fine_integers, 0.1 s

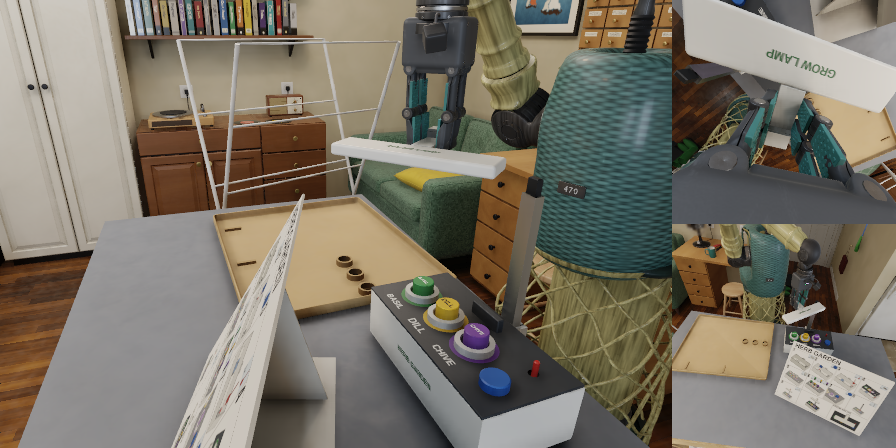R 712 38 1187, -1 0 -100, 35 -94 0, 28. Base. Camera 1183 454 1317, -55 -74 -39, -80 60 0
71187,3787,118722,-30899,-5524,128,2814,0,0,0

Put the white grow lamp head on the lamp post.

70958,6356,119102,-31253,-2946,-10,27,7,1,4
